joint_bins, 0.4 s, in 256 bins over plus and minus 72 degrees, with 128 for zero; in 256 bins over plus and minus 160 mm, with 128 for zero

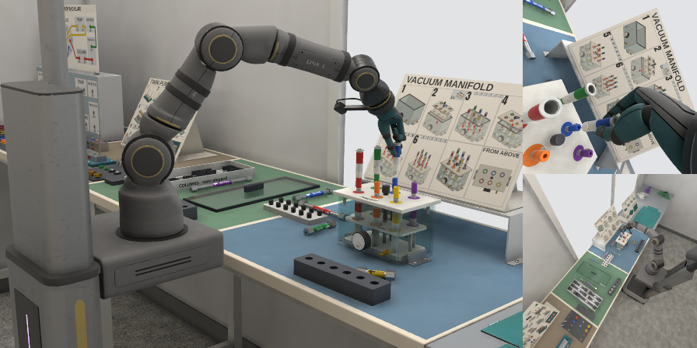R joints 34 26 9 82 21 36 -59, 579 -209 232, 9 -23 -97, 97 25 4, 4, tips 13 27 104, 13 50 105, 6 38 53. Torso joints 584. Base. Camera -653 -1241 553, 61 76 -23, 78 -63 0

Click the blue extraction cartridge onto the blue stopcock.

128 128 129 130 128 126 126 0 128 128 128 128 128 128 128 128 128 128 128 128 128
